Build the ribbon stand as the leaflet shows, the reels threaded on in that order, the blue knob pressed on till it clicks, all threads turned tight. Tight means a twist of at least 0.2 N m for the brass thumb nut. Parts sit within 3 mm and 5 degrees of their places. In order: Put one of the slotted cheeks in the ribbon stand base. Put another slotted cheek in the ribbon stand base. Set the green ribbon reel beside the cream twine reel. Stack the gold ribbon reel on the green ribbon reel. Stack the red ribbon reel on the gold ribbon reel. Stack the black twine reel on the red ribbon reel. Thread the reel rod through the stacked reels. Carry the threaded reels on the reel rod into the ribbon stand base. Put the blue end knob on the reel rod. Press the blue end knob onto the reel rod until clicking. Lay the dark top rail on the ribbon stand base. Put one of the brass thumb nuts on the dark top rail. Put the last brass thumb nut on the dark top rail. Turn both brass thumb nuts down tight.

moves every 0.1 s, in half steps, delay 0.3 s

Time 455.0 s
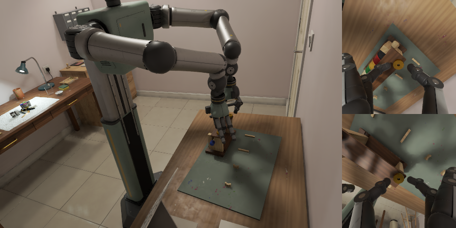C531 R529657460501600501522501402036t500472645i523601631m500526647r477599632e478552416 L550658494501600500599499515037t500528645i523400631m500473646r477397629e549557560

hold
Rt500501500i500502498m500498500r500503497 Lt500498500i500498498m500501500
Rt500505500m500495500 Lt500495500m500505500
Rt500508500 Lt500495500m500508500
Rt500504500m500495500 Lt500495500m500504500
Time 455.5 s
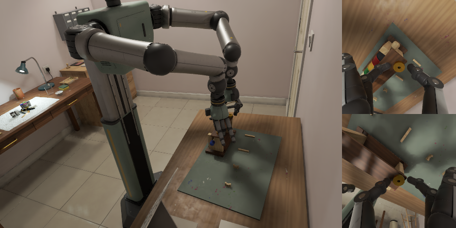C531 R529659460501600501522501402036t500472645i523601631m500526647r477599632e478554416 L549660494501600500599499515037t500528645i523400631m500473646r477397629e548559560

Rt500504500m500495500 Lt500495500m500505500
Rt500500501m500499500 Lt500499500m500501500
Rt500504499i500502498m500495498r500503497 Lt500496499i500498498m500506499r500502502
R497500499499506498500t500507498i500499501m500490496r500500499 L497498499500508500500t500493498i500501501m500511497r500506505
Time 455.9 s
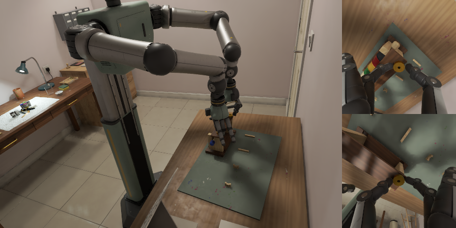C531 R529659460501600501522501402026t500477645i523600632m500521647r477599633e478554416 L550660494501600500599499515026t500523645i523400632m500479646r477397629e548559560

R497500499499544498500t500509497i500495504m500487496r500497503 L497498499500544500500t500492497i500505504m500513495
R496498500500582500500i500493505m500489496r500495504 L499498498500582500500i500507505r500506505
R496498500500600500500i500493505r500495504 L499498498500600500500t500491497i500507505m500512496r500506505
R497498502500604500500t500508498i500493505m500489497r500495503 L499498498500604500500i500507505r500506505e502476485
R497498502500604500500i500493504r500496503e497518502 L499498498500604500500i500507504r500507505
